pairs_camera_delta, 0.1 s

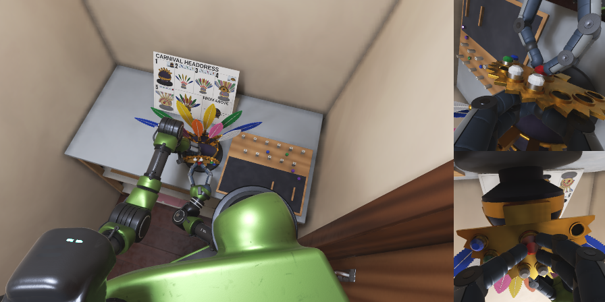R -118 67 1185, -6 -94 34, -100 6 -1, 9, tips 0 -11 143, 12 16 147, -12 15 147. L -128 12 1170, 57 31 76, -82 31 49, 0, tips 0 -2 139, 12 0 145, -12 1 144. Base. Camera 2022, 0 -42 -91

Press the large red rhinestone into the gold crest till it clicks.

R: position x=-1 y=+0 z=+1 rotation rx=-0.2 ry=+0.0 rz=+0.2 grip=-9 thumb thumb_x=+0 thumb_y=+26 thumb_z=-16 index index_x=+0 index_y=-24 index_z=-11 middle middle_x=+0 middle_y=-24 middle_z=-12 | L: position x=-1 y=+0 z=+1 rotation rx=-0.2 ry=+0.1 rz=+0.2 thumb thumb_x=+0 thumb_y=-16 thumb_z=-10 index index_x=+0 index_y=+19 index_z=-12 middle middle_x=+0 middle_y=+17 middle_z=-11 | base forward=+0 left=+0 turn_left=+0.0
